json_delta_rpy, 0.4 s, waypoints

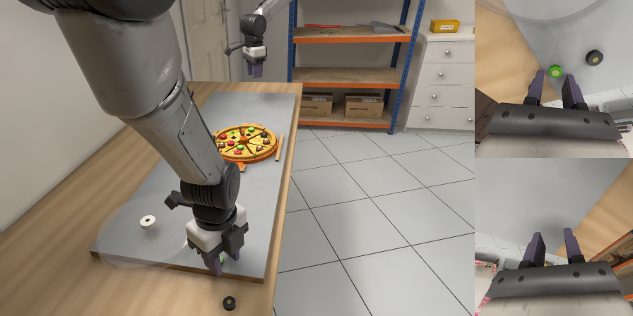R 208 -341 127, 0 0 -100, 64 -77 0, 35. L 85 463 43, 0 0 -100, -49 -87 0, 34. Base. Camera -70 800 495, 26 -80 -54, -96 -27 -6

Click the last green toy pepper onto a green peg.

{"right": {"position": {"x": -0.2, "y": 0.0, "z": -0.3}}, "left": {"position": {"x": -0.8, "y": 0.1, "z": -10.1}}, "base": {"forward": -0.2, "left": 0.2, "turn_left": 0.0}}
